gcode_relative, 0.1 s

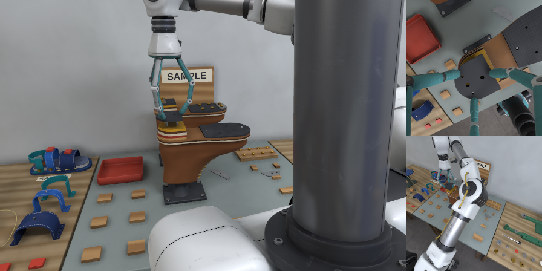R 622 -22 276, 0 0 -100, -92 -38 0, 57, tips 0 -34 199, 31 18 199, -30 18 199. Base. Camera -55 122 485, 87 -32 -38, -34 -94 0

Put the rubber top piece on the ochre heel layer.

G91 G1 X0.0 Y0.0 Z0.0 A0.0 B0.0 C0.0 S42.0
